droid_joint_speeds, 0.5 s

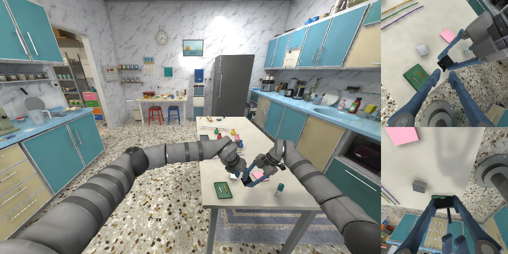R joints 64 22 -45 56 -142 111 51, 685 -158 909, 2 43 -90, -90 -39 -20, 39. L joints 82 13 -85 83 -131 72 -158, 640 -108 973, 37 -41 -83, -53 -83 17, 23. Camera 110 23 1461, 88 22 -41, 24 -97 0

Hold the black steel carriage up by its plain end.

[0.00, 0.00, 0.00, 0.00, 0.00, 0.00, 0.00, 0.76, -0.08, -0.10, -0.04, -0.19, 0.00, -0.13, -0.11, 0.85]
